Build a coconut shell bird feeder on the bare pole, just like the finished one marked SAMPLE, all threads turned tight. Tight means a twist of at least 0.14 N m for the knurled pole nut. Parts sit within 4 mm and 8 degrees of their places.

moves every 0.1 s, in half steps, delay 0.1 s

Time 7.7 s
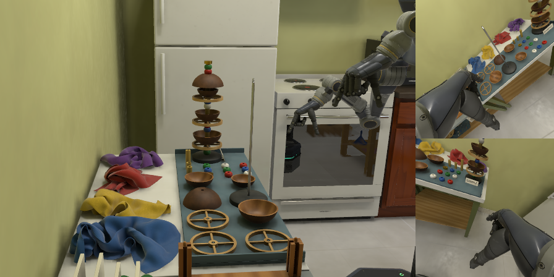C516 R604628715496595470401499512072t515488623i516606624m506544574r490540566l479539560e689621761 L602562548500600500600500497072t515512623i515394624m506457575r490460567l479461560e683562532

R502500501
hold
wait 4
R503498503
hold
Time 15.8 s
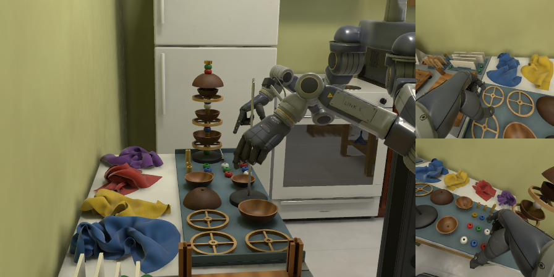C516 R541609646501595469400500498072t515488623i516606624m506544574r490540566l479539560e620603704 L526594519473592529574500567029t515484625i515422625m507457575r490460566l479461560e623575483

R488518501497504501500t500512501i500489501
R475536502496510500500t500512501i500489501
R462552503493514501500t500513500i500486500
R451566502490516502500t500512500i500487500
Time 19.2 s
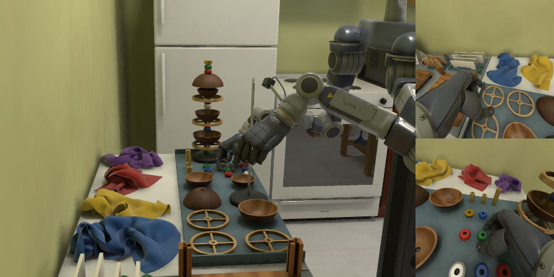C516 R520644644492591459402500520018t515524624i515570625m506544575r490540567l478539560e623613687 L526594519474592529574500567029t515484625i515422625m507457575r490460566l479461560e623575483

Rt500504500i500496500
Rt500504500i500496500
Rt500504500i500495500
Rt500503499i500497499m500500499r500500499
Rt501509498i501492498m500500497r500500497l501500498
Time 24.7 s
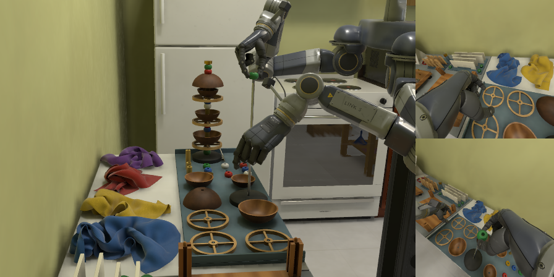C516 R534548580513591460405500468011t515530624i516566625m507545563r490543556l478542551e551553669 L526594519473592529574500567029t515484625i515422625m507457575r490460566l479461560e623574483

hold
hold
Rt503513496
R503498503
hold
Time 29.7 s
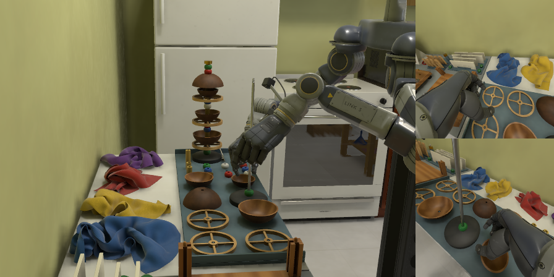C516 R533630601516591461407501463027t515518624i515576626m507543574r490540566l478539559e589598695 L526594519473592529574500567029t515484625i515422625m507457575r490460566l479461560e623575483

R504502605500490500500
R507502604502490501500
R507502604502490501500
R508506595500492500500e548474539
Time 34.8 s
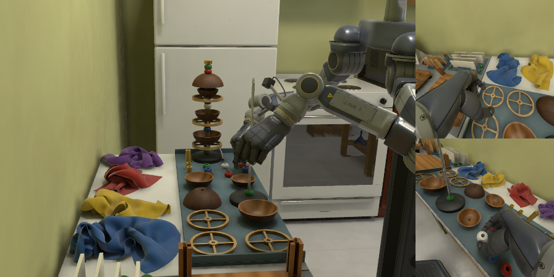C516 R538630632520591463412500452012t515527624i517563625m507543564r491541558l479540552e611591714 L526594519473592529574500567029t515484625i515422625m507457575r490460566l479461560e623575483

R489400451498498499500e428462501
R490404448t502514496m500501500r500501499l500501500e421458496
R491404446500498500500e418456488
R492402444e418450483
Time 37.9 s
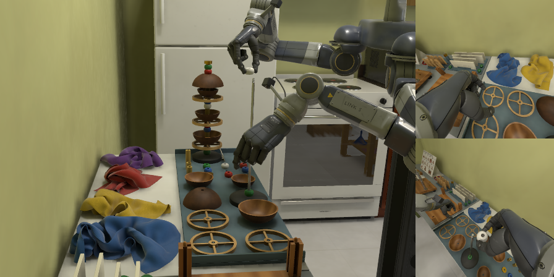C516 R531545586521590463412500452012t516527624i515563626m507545563r490543556l478542551e556537686 L526594519473592529574500567029t515484625i515422625m507457575r490460566l479461560e623575483

R514500478
R512500477
R510502483
R508504492
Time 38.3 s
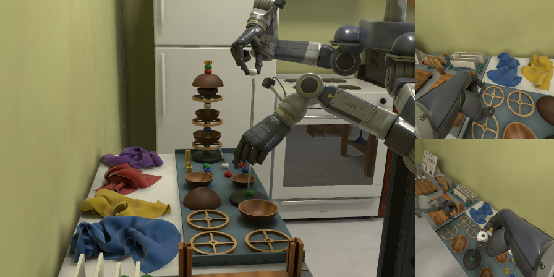C516 R533545581521590463412500452012t515527624i515563625m507545563r490543556l478542551e555536683 L526594519473592529574500567029t515484625i515422625m507457575r490460566l479461560e623575483

R505508498
R504510502
R503508503
R501506503
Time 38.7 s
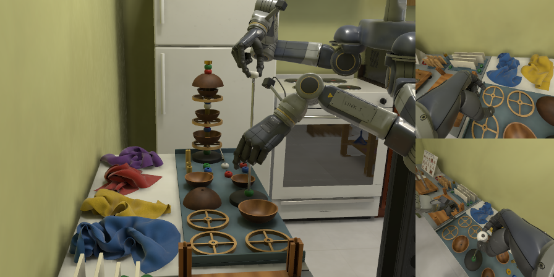C516 R534547580521590463412500452012t515527624i515563625m507545563r490543556l478542551e554537682 L526594519473592529574500567029t515484625i515422625m507457575r490460566l479461560e623575483

hold
hold
R503500503
hold
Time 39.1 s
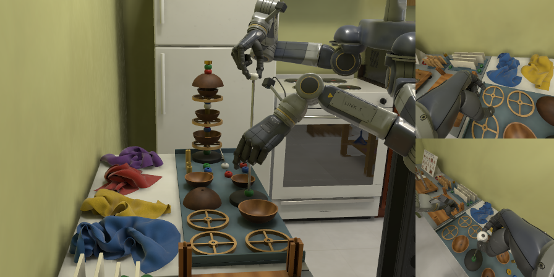C516 R534548580521590463412500452012t515527624i515563625m507545563r490543556l478542551e554537682 L526594519473592529574500567029t515484625i515422625m507457575r490460566l479461560e623575483

R503500503
R503512503
R501528503
R501554503e503524512
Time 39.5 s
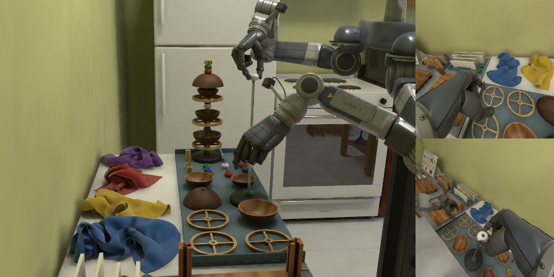C516 R534549580521590463412500452012t515527624i515563625m507545563r490543556l478542551e554538682 L526594519473592529574500567029t515484625i515422625m507457575r490460566l479461560e623575483

R503580503
R503598503
R501604503
R501608503e511560514
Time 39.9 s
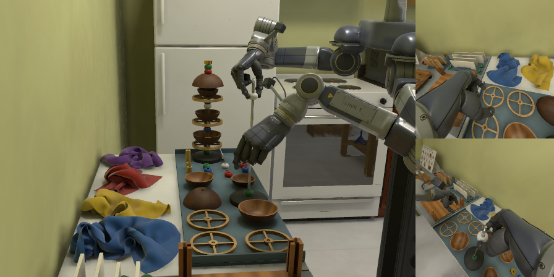C516 R534565580521590463412500452012t515527624i515563625m507545563r490543556l478542551e555547685 L526594519473592529574500567029t515484625i515422625m507457575r490460566l479461560e623575483

R503608503e514554513
R503608503e517560512
R503608503e519564506
R501608503e520562504
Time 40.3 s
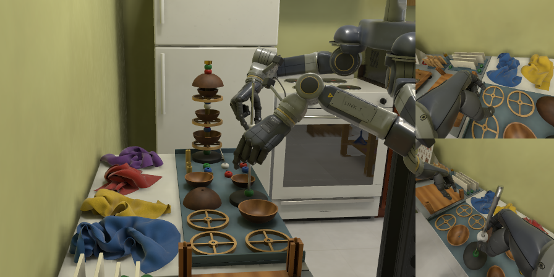C516 R534589580521590463412500452012t515527624i515563625m507545563r490543556l478542551e558560688 L526594519473592529574500567029t515484625i515422625m507457575r490460566l479461560e623575483

R501608503e523560503
R501608503e524558500
R501606503e525554498
R501600503e524550495
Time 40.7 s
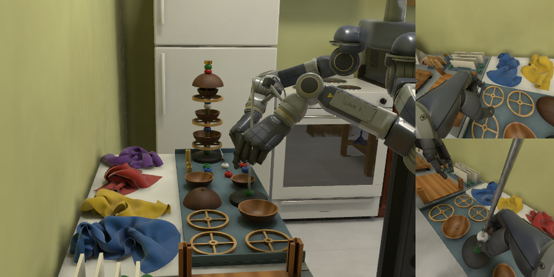C516 R534613580521590463412500452012t515527624i515563625m507545563r490543556l478542551e563573689 L526594519473592529574500567029t515484625i515422625m507457575r490460566l479461560e623574483

R501588503e522544494
R501564503e516532494
R501540503t502511497i502489497e509518495
R501518503t501504499i501496499
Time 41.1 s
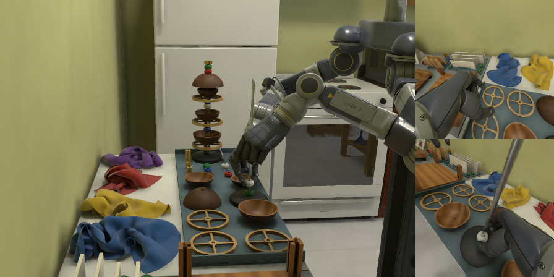C516 R534632580521590463412500452012t515527624i515563625m507545563r490543556l478542551e568583688 L526594519474592529574500567029t515484625i515422625m507457575r490460566l479461560e623575483

Rt500499500i500501500
Rt499498500i499502500
Rt499497500i499503500
Rt500496500i500504500
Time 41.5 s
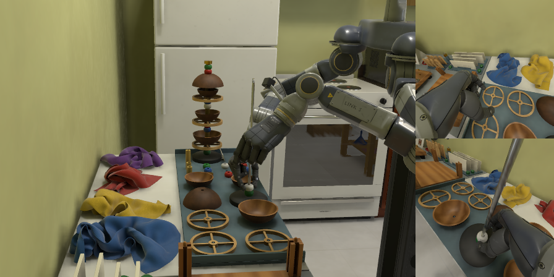C516 R534635580521590463412500452015t515525624i515565626m507545563r490543556l478542551e568584688 L526594519473592529574500567029t515484625i515422625m507457575r490460566l479461560e623575483

Rt500494500i500508500m500498503r500498504l500499501
Rt500497500m500499503r500499504l501498505
Rm499499508r500498507l500499504
Rm499499507l500499503
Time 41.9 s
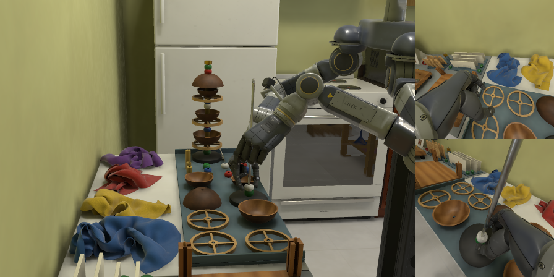C516 R534634580521590463412500452023t515520624i515572626m507544565r490541559l478540553e568584688 L526594519474592529574500567029t515484625i515422625m507457575r490460566l479461560e623575483

Rm500500506r500500504l500500502
Rm500500502r500500502
Rm500500502r500500502l500500502
Rm500500502r500500502
Rl500500502
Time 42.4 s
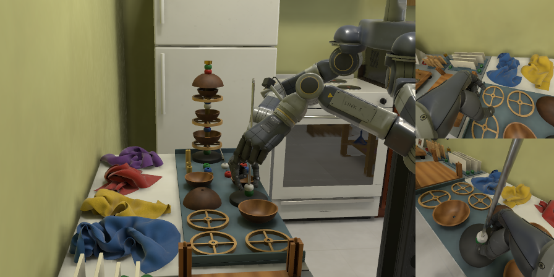C516 R534634580521590463412500452024t515520624i515574626m506543573r490540565l478540558e568584688 L526594519473592529574500567029t515484625i515422625m507457575r490460566l479461560e623575483

R503496503r500500501 L501500503t500495500i500504500
R499488506l501500501 L497508507i500505500
R497478512t500504500i500496500l501499501 L489520515500498500500
R492464518502502501500t501504500i501495499 L476542529502494501500t500492499i501507499m500500499r500500499l500500499
R486456527502504501500t500503500i500496500 L467560540502492501500t500499500i500501500r499500500l501500500
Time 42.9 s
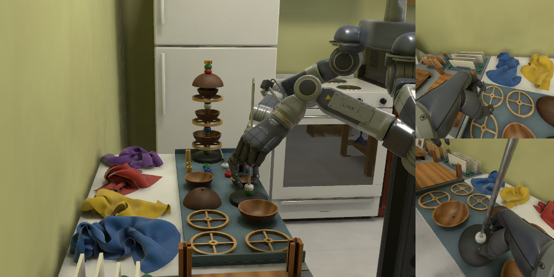C516 R533632581520590463412500452023t515521624i515573626m506543574r490540566l479539559e568583689 L525596520473592529573500568023t515479625i515427625m507457575r490460566l479461560e622576484

R471464542500514500500t500503499i500495499 L459574548502492501500t500501500e456534531
R457480558500524500500t501508498i501491498m500500498r500500498l500501498 L458582551501490503500e453534536
R451492566500530500500t500500501i500501500m500501500r499500500l500501500 L457584553501488503500e453538543
R449498567500534500500t500498501m500500501r500500501 L459582554501490503500e453538547
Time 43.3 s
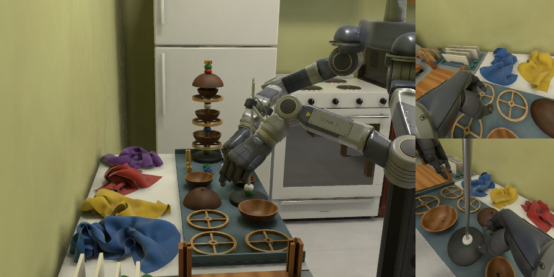C516 R527625589516591461408500461014t515526623i516566625m506543574r490540566l479539559e570580694 L516612529471591529569499572021t515478624i515428625m507457574r490460566l479461560e613583491

R447502566500536500500i499505501r500500501l500500501e520508520 L463578549499490502500e458534545
R444504567500536500500e518506514 L469572541498492504500e466528542
R444504567500536500500e517508512 L480554526e480520531
R446502568500536500500e514508508 L491534511501498503500e490512517
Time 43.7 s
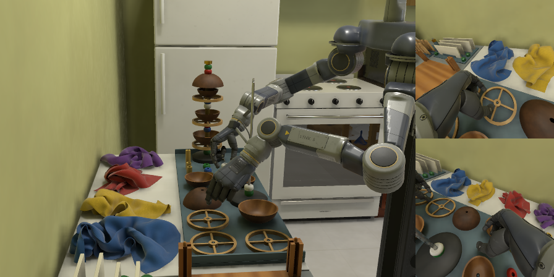C516 R514625604506591458401500487017t515524624i515569625m507543575r490540566l479540559e574581699 L507629540468591527564500577022t515479624i515428625m507457574r490460566l479461560e604590500

R448498569500536500500e512506507 L498514504502498501500
R449496571502536501500e508504506
R450496570501534503500e505504502 L502498501
R450498568501534503500e503504499
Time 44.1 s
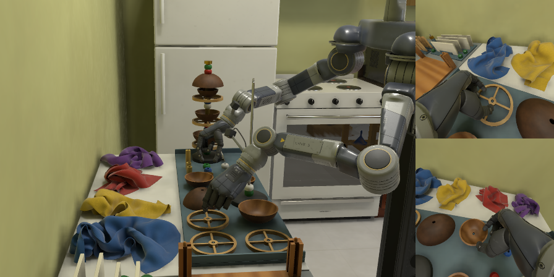C516 R501625619495591458401501514017t515524624i515569625m507543575r490540566l478540559e577583701 L505634541467591527563500578022t515479624i515428625m507457574r490460566l479461560e603592502

R454502560500532500500e498504495
R461508548500528500500e495504491
R472512529501520503500
R486514511502510501500
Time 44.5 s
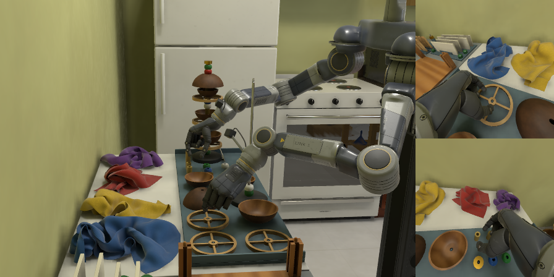C516 R491626632485591460407500537017t515524624i515569625m507543575r490540566l478540559e578584701 L505634541467591527563500578022t515479624i515428625m507457574r490460566l479461560e603592502

R497508503500504500500
R500500500
hold
hold
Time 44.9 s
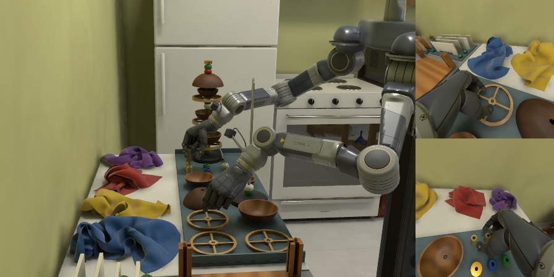C516 R488628634482591462409500541017t515524624i515569625m507543575r490540566l478540559e578585699 L505634541467591527563500578022t515479624i515428625m507457574r490460566l479461560e603592502

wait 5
R501498498
hold
hold
hold
L499510502
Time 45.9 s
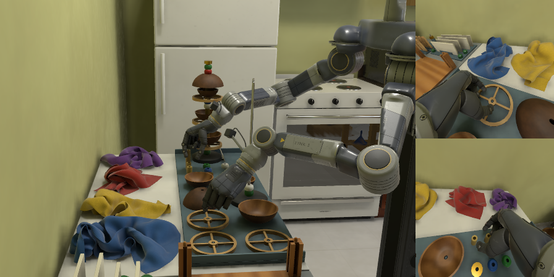C516 R488628633482591462409500541017t515524624i515569625m507543575r490540566l478540559e577585699 L505634541467591527563500578022t515479624i515428625m507457574r490460566l479461560e603592502

L497524503
L493534506500502500500
L492540508
L493536506
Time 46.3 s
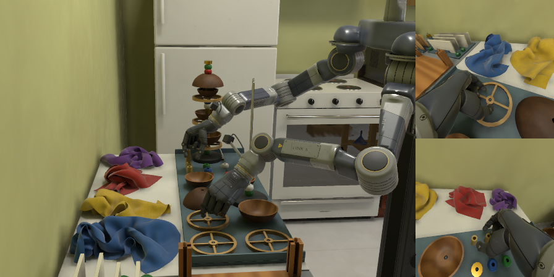C516 R488628633482591462409500541017t515524624i515569625m507543575r490540566l478540559e577585699 L504640542468591527564500577022t515479624i515428625m507456574r490460566l479461560e603593504

L496526505
L499512502
L502502501
hold
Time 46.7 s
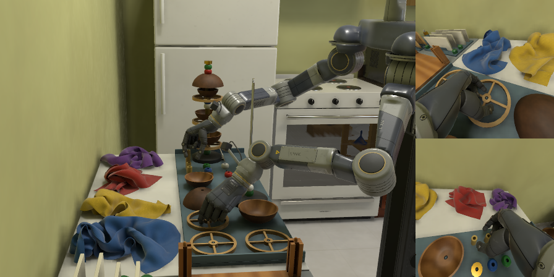C516 R488628634482591462409500541017t515524624i515569625m507543575r490540566l478540559e577585699 L503644543467591527564500577021t516478624i515428625m507456574r490460566l479461560e603595506

Lt499496500i500504500
Lt499495500
Li500505500
Lt500495500i500505500
Lt500495500
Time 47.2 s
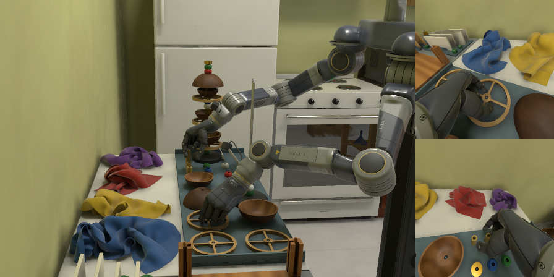C516 R488628634482591461409500541017t515524624i515569625m507543575r490540566l478540559e577585699 L503644543467591527564500577017t516476625i515431625m507457574r490460566l479461560e603595506

Lt499495500i500505500
Lt499494500i500505500
Lt499494499i500505500
Lt499493499i500500499
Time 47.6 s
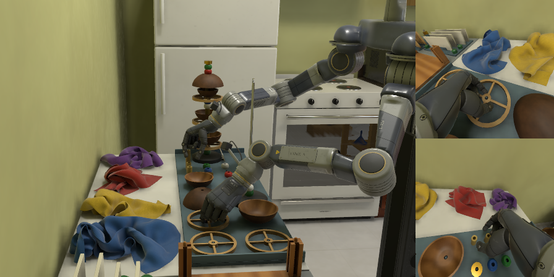C516 R488628634482591462409500541017t515524624i515569625m507543575r490540566l478540559e577585699 L503644543467591527564500577012t516473625i515436626m507457574r490460566l479461560e603595506

Lt499495499i501504499
R503498499 Lt500490497i502509497m500500498r500499498l500500498
Lt500485496i502515496m500500497r501500497l500500497
Lt500484495i502515495m500500497l501500497
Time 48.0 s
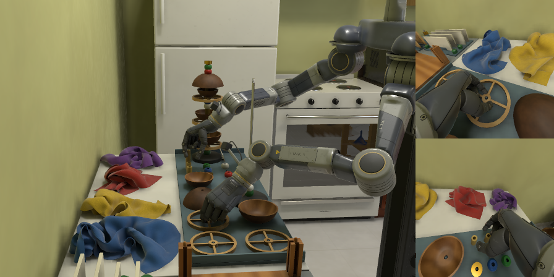C516 R488628633482591462409500541017t515524624i515569625m507543575r490540566l478540559e577585699 L503644543467591527564500577009t516471625i516438625m507456573r490460565l479461559e603595506

Lm500500497r500500497l501499497
Lm500500497r500500497
Lm500500497l500500498
Lm500500497r500500497l500500498
hold
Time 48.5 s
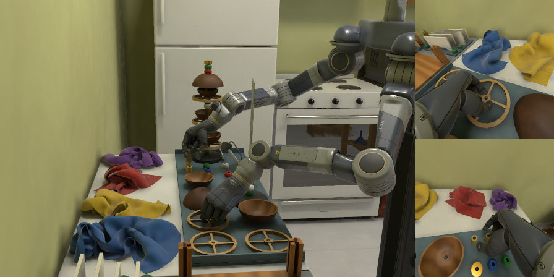C516 R488628633482591462409500541017t515524624i515569625m507543575r490540566l478540559e577585699 L503644543467591527564500577008t516470624i515438625m507456568r490460561l479460555e603595506

L501488498m500500497r500500497l500499498e493492495
L503472499e491486490
L502444501500504500500t501488497i502512497m500500497r500499498l500499498e489478484
L504420502500508500500t501492498i501508498m500499498e489470480
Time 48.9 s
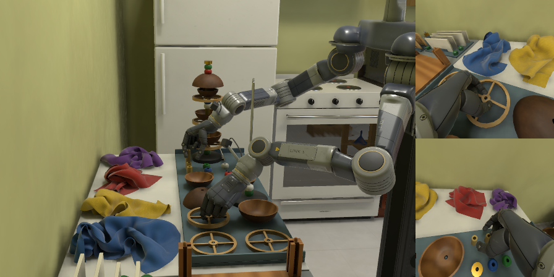C516 R488628633482591462409500541017t515524624i515569625m507543575r490540566l478540559e577585699 L503641543468591527564500577008t515470624i515438625m507456565r491460558l479460553e602594505

L504402506500514500500t501494498i501506498r499498499l500499499e487462475
L505396513500520500500i501507498m499499501e484454471
L506392516500528500500t501492498l500500501e485448469
L506392516500532500500t501493499m500500501r500499501e487444470
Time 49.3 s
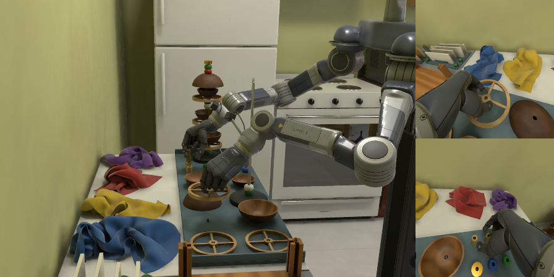C516 R488628633482591462409500541017t515524624i515569625m507543575r490540566l478540559e577585699 L503620545471591531573500569009t516471624i516438625m506455564r490458557l478459551e600586500

L505392518500536500500t501492499i501508498e486442472
L507392518500538500500t501493499i501507498r500499500e486442476
L509392519500538500500i501508498e487442481
L509394519500536500500e484442486
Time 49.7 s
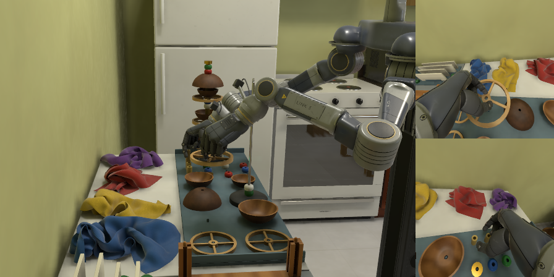C516 R488628633482591462409500541017t515524624i515569625m507543575r490540566l478540559e577585699 L505596549480591537588500547009t516470625i516438625m507455564r490457558l478459552e597574493

L509398519502538501500t500492498e484446491
L512400518502538501500t500493498i501507498
L515404520500538500500t500492498i501508498
L521410522500538500500t501493498i501507498r500501500
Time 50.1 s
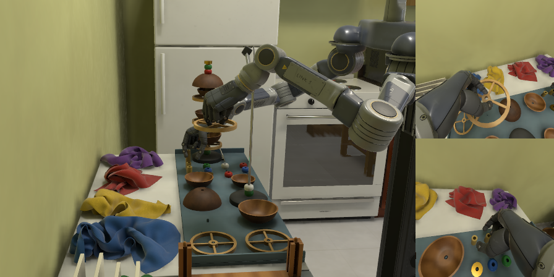C516 R488628633482591462409500541017t515524624i515569625m507543575r490540566l478540559e577585699 L507574553491591541598500520009t516470625i516438625m507455564r490457557l478459552e594562491

L524418524500538500500
L525424527501538498500m500500501e478458510
L529430528501538498500t500493498
L531436529502538501500
